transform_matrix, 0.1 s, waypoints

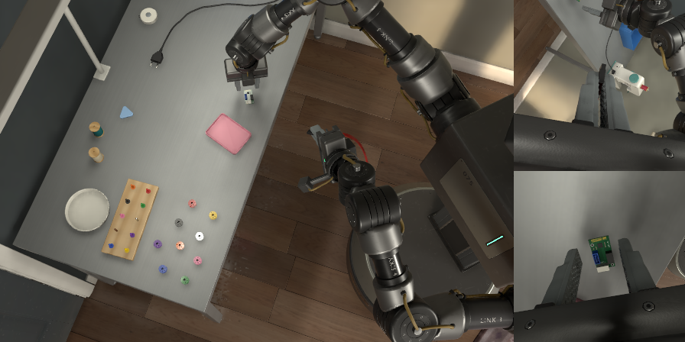R 416 -609 42, 0 0 -100, -95 31 0, 41. L 380 -303 305, -7 -82 -57, -5 -56 82, 5. Camera 691 89 1472, -12 -30 -95, -90 44 -2
right matrix: -0.307 -0.952 0.003 0.416 -0.952 0.307 0.001 -0.609 -0.002 -0.002 -1.000 0.042; gripper: 0.041
left matrix: 0.996 -0.055 -0.067 0.380 -0.086 -0.565 -0.821 -0.303 0.007 0.823 -0.567 0.305; gripper: 0.005

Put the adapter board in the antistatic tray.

right matrix: -0.307 -0.952 0.003 0.416 -0.952 0.307 0.001 -0.609 -0.002 -0.002 -1.000 0.034; gripper: 0.036
left matrix: 0.996 -0.056 -0.067 0.380 -0.087 -0.565 -0.820 -0.303 0.009 0.823 -0.568 0.304; gripper: 0.000
